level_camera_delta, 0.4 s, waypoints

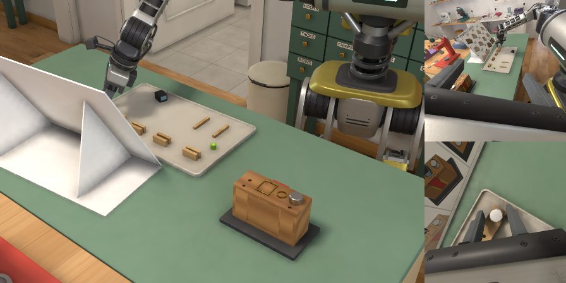R -271 691 1161, -46 89 -4, -9 0 100, 40. L 420 371 969, -94 26 23, 32 38 87, 110. Base. Camera 734, 0 57 82, 100 0 0

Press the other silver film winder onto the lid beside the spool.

R500500500501500500460 B500500500
